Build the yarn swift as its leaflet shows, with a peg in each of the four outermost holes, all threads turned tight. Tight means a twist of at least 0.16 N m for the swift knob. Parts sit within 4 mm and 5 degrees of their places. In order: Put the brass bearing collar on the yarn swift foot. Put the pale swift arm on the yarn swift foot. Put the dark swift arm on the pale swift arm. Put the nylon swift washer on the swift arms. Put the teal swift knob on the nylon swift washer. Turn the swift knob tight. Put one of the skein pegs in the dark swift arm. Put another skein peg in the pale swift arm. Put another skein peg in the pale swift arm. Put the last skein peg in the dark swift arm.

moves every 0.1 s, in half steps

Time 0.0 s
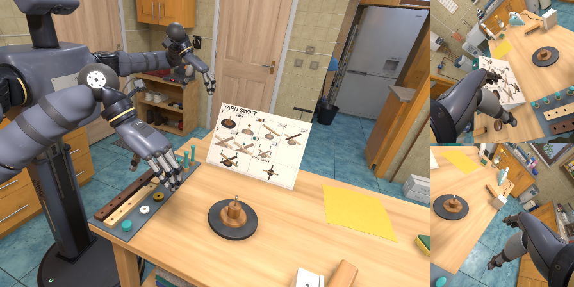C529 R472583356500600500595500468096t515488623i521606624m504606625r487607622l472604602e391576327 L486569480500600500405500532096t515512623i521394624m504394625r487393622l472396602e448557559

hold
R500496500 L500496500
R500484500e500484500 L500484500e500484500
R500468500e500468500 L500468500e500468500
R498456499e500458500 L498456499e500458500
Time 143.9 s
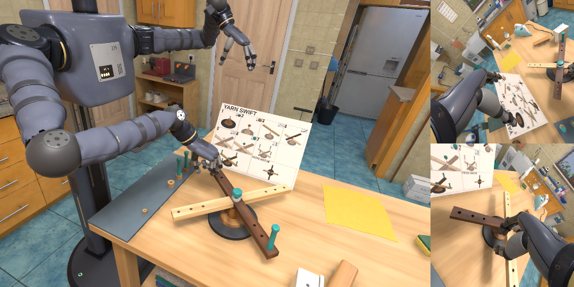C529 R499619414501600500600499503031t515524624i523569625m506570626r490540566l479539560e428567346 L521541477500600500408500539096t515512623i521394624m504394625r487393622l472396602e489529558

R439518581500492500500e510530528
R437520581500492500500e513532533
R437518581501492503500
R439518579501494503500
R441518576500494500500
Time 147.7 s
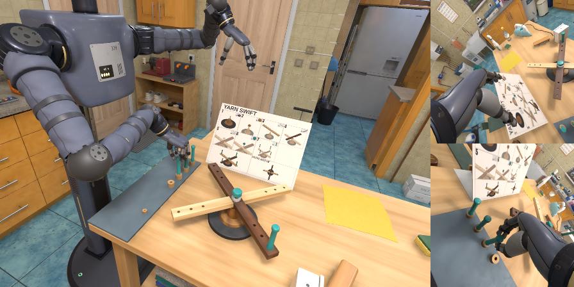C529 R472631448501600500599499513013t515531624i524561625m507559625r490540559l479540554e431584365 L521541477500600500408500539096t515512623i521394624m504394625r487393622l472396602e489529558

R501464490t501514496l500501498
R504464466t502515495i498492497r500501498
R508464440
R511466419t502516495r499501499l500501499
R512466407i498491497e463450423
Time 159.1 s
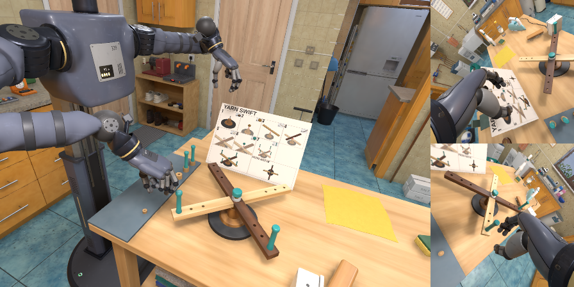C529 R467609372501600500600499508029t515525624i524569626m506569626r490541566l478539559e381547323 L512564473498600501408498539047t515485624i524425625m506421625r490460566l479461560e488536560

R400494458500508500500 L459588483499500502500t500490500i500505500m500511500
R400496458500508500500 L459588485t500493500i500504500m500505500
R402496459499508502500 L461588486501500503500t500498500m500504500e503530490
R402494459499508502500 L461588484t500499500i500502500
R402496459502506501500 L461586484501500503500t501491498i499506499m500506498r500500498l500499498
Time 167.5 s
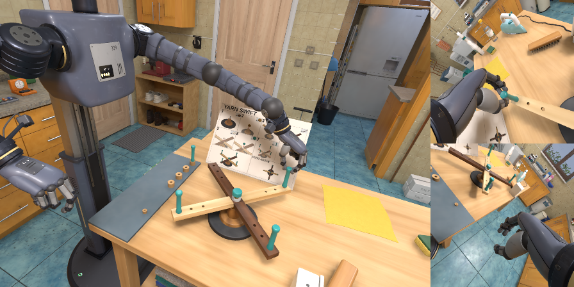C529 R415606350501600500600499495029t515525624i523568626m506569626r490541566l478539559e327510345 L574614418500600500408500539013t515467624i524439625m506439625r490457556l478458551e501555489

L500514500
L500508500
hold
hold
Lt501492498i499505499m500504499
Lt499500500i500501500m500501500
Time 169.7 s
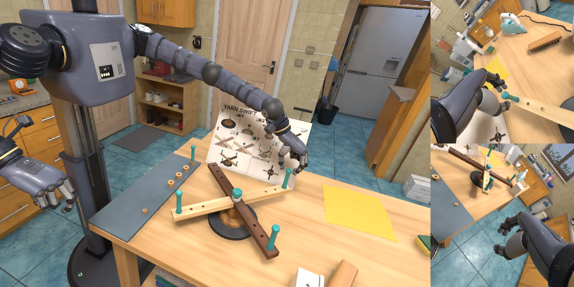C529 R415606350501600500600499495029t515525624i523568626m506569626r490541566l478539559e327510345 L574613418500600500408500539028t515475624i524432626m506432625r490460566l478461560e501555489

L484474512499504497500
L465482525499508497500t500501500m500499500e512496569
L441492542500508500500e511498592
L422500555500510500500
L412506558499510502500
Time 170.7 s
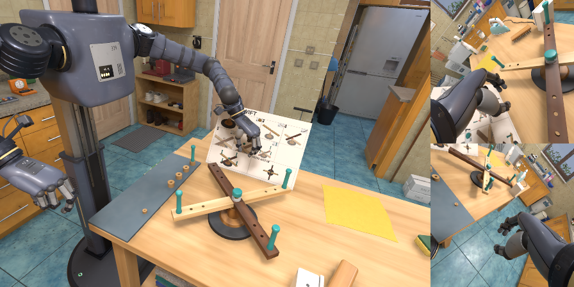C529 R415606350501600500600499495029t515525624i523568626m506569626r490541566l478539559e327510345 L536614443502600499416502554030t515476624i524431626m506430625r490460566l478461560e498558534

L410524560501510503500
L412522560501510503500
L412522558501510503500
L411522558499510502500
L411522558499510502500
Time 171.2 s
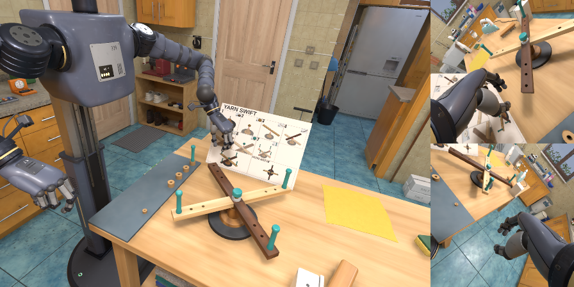C529 R415606350501600500600499495029t515525624i523568626m506569626r490541566l478539559e327510345 L511620459501600499421501561030t515476624i524431626m506430625r490460566l478461560e488558553

L412522560501510503500e459486558
L412522558501510503500e459482556
L416522555499508502500e457486551
L421520553502506501500e458488546
L436516543502504501500
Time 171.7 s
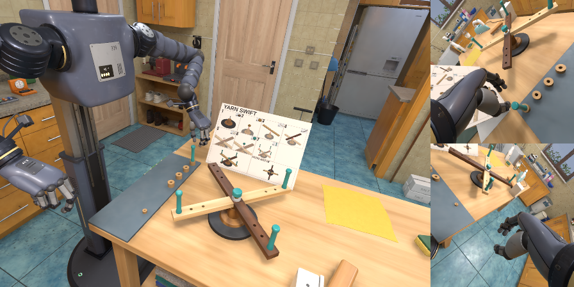C529 R415606350501600500600499495029t515525624i523568626m506569626r490541566l478539559e327510345 L488626474501600500426500567030t515476624i524431626m506430625r490460566l478461560e476555568

L457512529
L478506516499502502500
L492502506
hold
hold
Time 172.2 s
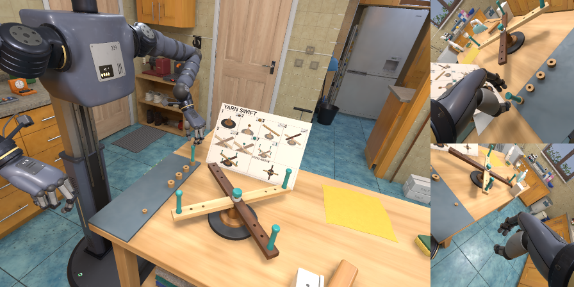C529 R415606350501600500600499495029t515525624i523568626m506569626r490541566l478539559e327510345 L484627477500600500427500568030t515476624i524431626m506430625r490460566l478461560e472553571

hold
hold
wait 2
L502508501
L502514501
L500520500
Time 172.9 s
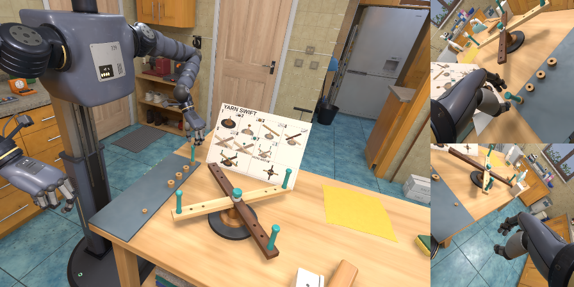C529 R415606350501600500600499495029t515525624i523568626m506569626r490541566l478539559e327510345 L484629477500600500427500568030t515476624i524431626m506430625r490460566l478461560e473554571

L500524500
L500522500
L500516500t500496500i500505500m500504500
L500510500t500495500i500506500m500505500
Li500506500m500505500
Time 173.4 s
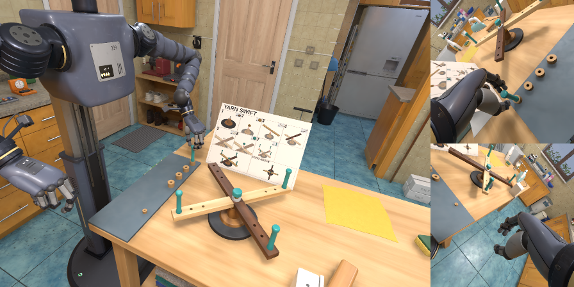C529 R415606350501600500600499495029t515525624i523568626m506569626r490541566l478539559e327510345 L484634477500600500427500568023t515472624i524435626m506434625r490460566l478461560e473556570

Lt500496500i500506500m500505500
L500500500t500496500i500506500m500505500
Lt500496500i500506500m500505500
Lt500501500i499502500m500505500
Lt500496499i499503499m500502499
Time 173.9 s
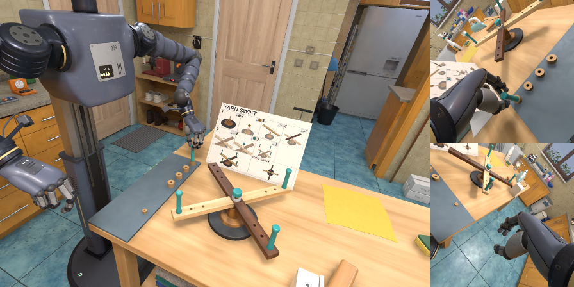C529 R415606350501600500600499495029t515525624i523568626m506569626r490541566l478539559e327510345 L484634477500600500427500568016t515471625i524441626m506440626r490460566l478461560e473556570

Lt501488497i498505498m500504498r500500498l501500498
Lt502482495i499507497m500505497r500500497
Ll501499497
Lt502483495i499509497m499507497r500500497l501500497
Lm499508497r500500497
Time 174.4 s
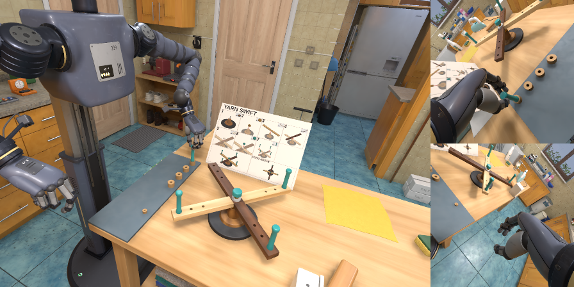C529 R415606350501600500600499495029t515525624i523568626m506569626r490541566l478539559e327510345 L484634477500600500427500568013t515468624i524441625m506439625r490460563l479460557e473556570

L500498500l500500498
L500488500i498509497m500509496r500500497l500500498
L500476500t502483494l500500498
L503464497r500499497l500499498
L510454488t502482494l500499498
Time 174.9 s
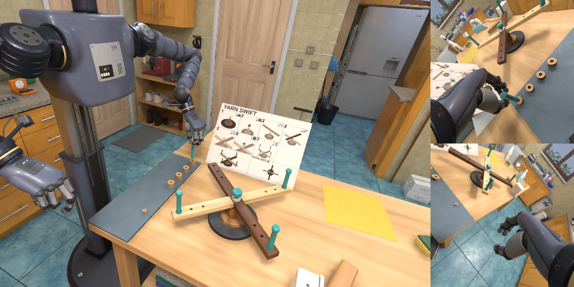C529 R415606350501600500600499495029t515525624i523568626m506569626r490541566l478539559e327510345 L485628477500600500427500568012t515468624i525442625m506440625r490460558l479460553e473554571

L526450470
L539450449r500499498l500499498
L551450436e552506449
L555448431e557502440
L556450429r499499499l500499500
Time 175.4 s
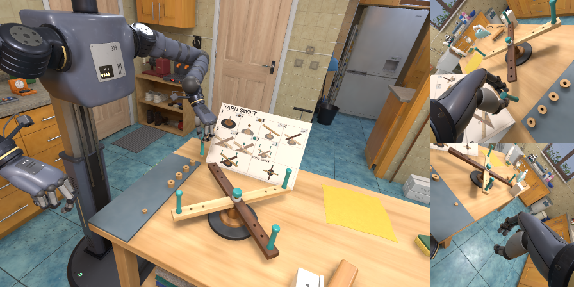C529 R415606350501600500600499495029t515525624i523568626m506569626r490541566l478539559e327510345 L497614462500600500427500568012t515468624i525442625m506440625r490458556l478459551e483555561

L556456429
L553468431
L549482438
L535494454
L521500473
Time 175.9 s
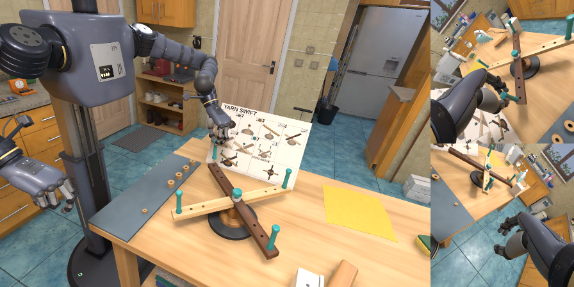C529 R415606350501600500600499495029t515525624i523568626m506569626r490541566l478539559e326510345 L509608446499600500427499568012t515468624i525442625m506440625r490458556l478458551e494556545

L510500488
hold
hold
hold
hold
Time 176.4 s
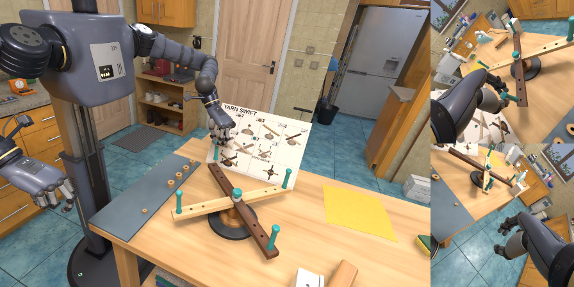C529 R415606350501600500600499495029t515525624i523568626m506569626r490541566l478539559e327510345 L510608445500600500427500568012t515468624i525442625m506440625r490458556l478458551e494557543

hold
hold
L494504498
L491508495
L493508496
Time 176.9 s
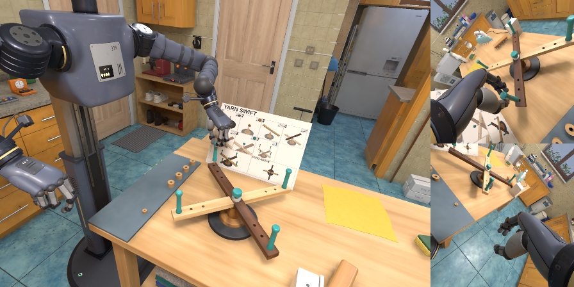C529 R415606350501600500600499495029t515525624i523568626m506569626r490541566l478539559e327510345 L509609445500600500427500568012t515468624i525442625m506440625r490458556l478458551e494558543

L497510497
L498514499
L500516500
L500516500
L500516500e501500498
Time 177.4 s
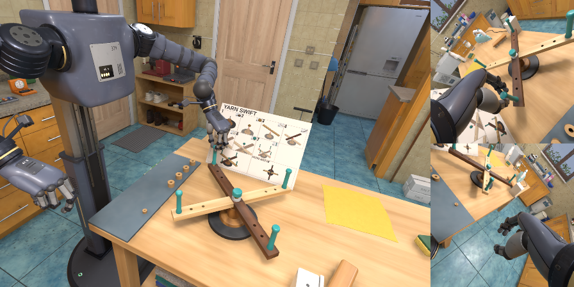C529 R415606350501600500600499495029t515525624i523568626m506569626r490541566l478539559e327510345 L509613444500600500427500568012t515468624i525442625m506440625r490458556l478458551e494559542

L500516500
L500512500
L498508499
L500502500
hold
hold
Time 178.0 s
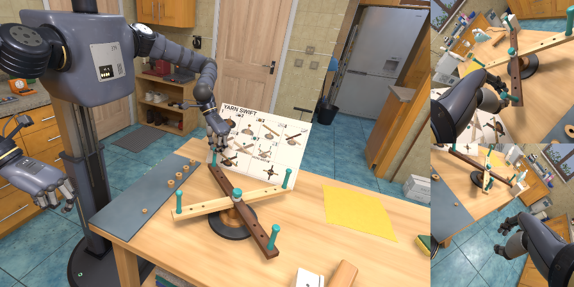C529 R415606350501600500600499495029t515525624i523568626m506569626r490541566l478539559e327510345 L509616444500600500427500568012t515468624i525442625m506440625r490458556l478458551e494560542

Lt501491498i499505499m500505498
Lt500499500i500501500m500501500
Lt500501500i500499500m500498500
Lt500502500i500497500m500497500
Lt500503500i500496500m500496500
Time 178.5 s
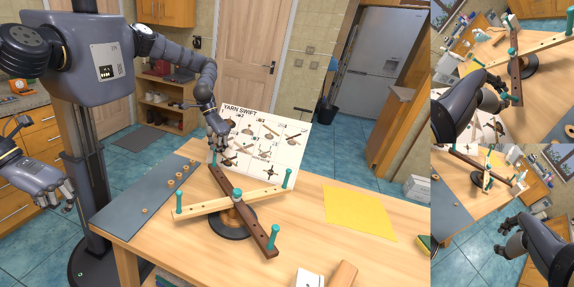C529 R415606350501600500600499495029t515525624i523568626m506569626r490541566l478539559e327510345 L509616444500600500427500568017t515471624i525440626m506437626r490458556l478458551e494560542

Lt500507500i500490500m500493500r500501502l500501501
Lt500505500i499492500r500502506l501502505
Lt500502500r500500505l500501503
Lm500499500r500501503l501502505
Lr500500502l501501504
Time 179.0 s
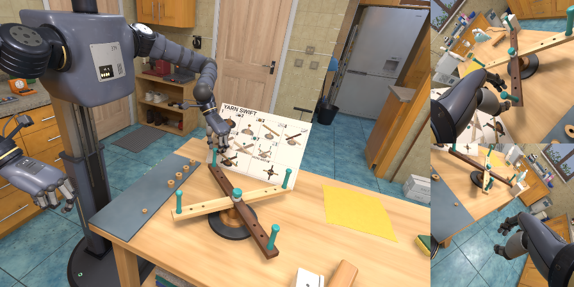C529 R415606350501600500600499495029t515525624i523568626m506569626r490541566l478539559e327510345 L509616444500600500427500568029t515475625i524431626m506431626r490459561l478460556e494560542

L500496500r500500502
L500486500r500500502
L499474504t500508500i500493500m500493500r500500502l500500502
L497464510t500516500i500485500m500485500r500500502
L494456525r500500502
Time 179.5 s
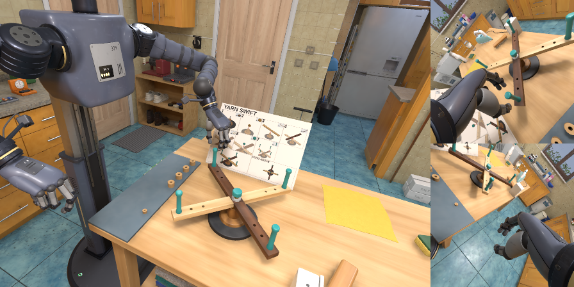C529 R415606350501600500600499495029t515525624i523568626m506569626r490541566l478539559e327510345 L508609446500600500427500568049t515485625i524421626m506421626r490459565l479461560e494558543

L489450547
L485448562
L482446570
L483448568
L485454560
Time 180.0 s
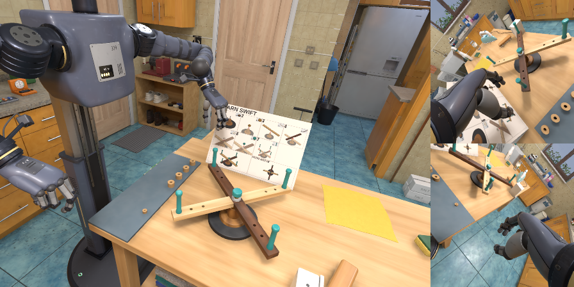C529 R415606350501600500600499495029t515525624i523568626m506569626r490541566l478539559e327510345 L504595463500600500427500568060t515491625i524416626m506416626r490459565l478461560e487548559

L488464546
L493476529
L497488516
L500496506
hold
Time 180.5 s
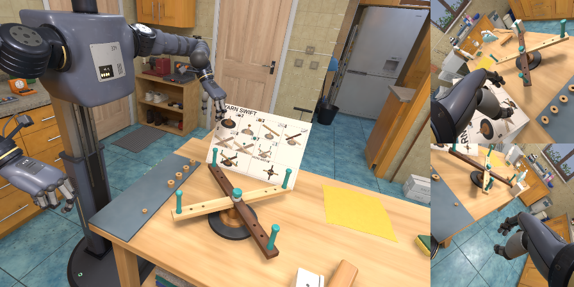C529 R415606350501600500600499495029t515525624i523568626m506569626r490541566l478539559e327510345 L503591469500600500427500568060t515491625i524416626m506416626r490459565l478461560e481543567

hold
hold
hold
hold
hold
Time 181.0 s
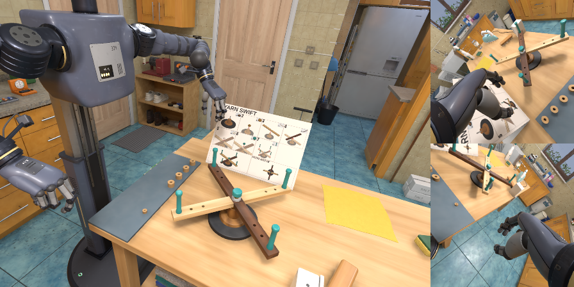C529 R415606350501600500600499495029t515525624i523568626m506569626r490541566l478539559e327510345 L503591469500600500427500568060t515491625i524416626m506416626r490459565l478461560e481543567

hold
hold
hold
hold
hold
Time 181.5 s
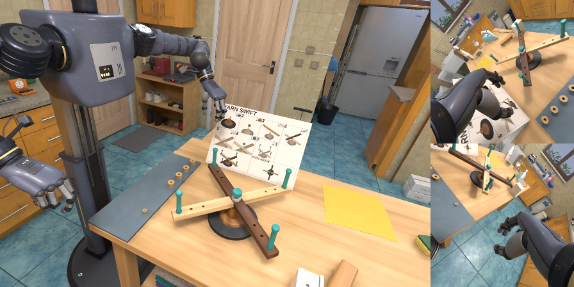C529 R415606350501600500600499495029t515525624i523568626m506569626r490541566l478539559e327510345 L503591469500600500427500568060t515491625i524416626m506416626r490459565l478461560e481543567

done
